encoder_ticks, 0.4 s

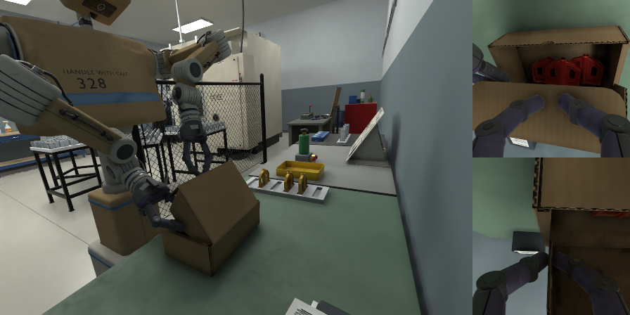R joints 69 4 -129 92 -37 -82 76, 452 -110 108, 86 -1 -50, 1 100 1, 1, tips 0 -10 146, 0 7 146. L joints 98 4 -120 103 -47 -20 91, 404 27 187, 33 -26 -91, 10 97 -24, 13, tips 0 15 146, 0 -15 147. Torso joints 678. Base. Camera 811 -405 377, -53 81 -26, 85 53 -8
2832,2091,579,3092,1628,1116,2918,1,0,-10,146,0,7,146,3163,2098,688,3219,1514,1824,3087,13,0,15,146,0,-15,147,678,0,0,2048

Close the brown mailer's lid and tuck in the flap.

2832,2091,579,3091,1629,1117,2918,14,0,-16,146,0,15,146,3162,2099,688,3218,1515,1824,3086,15,0,17,147,0,-15,147,678,0,0,2048
